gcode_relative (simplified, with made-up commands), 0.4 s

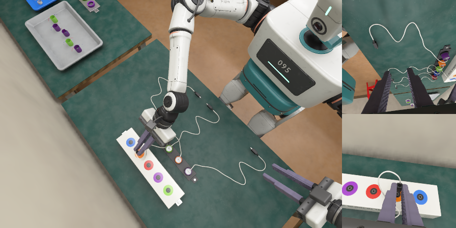R 697 -67 881, 69 8 -71, 11 -99 -1, 11. L 363 254 936, 8 -70 -71, 99 11 0, 36. Base. Camera 639 80 1562, -17 -28 -95, -83 55 -1

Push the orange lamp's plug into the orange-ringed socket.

T1 G91 G1 X1.2 Y-0.5 Z-5.7 A-0.4 B-0.4 C0.2 S0.0
